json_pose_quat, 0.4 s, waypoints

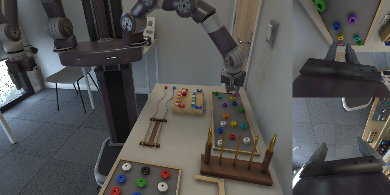R 317 -265 204, 0 0 -100, 0 100 0, 94. L 224 652 77, -40 26 -88, -55 -83 1, 30. Base. Camera 1039 290 519, -87 -6 -49, -3 100 -8
{"right": {"position": [0.317, -0.265, 0.204], "rotation": [0.001, 0.000, -1.000, 0.000], "gripper": 0.094}, "left": {"position": [0.224, 0.652, 0.077], "rotation": [0.068, -0.928, 0.280, 0.237], "gripper": 0.030}, "base": [0.000, 0.000, 0.000]}

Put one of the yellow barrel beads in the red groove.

{"left": {"position": [0.213, 0.662, 0.027], "rotation": [0.076, -0.921, 0.284, 0.257]}}
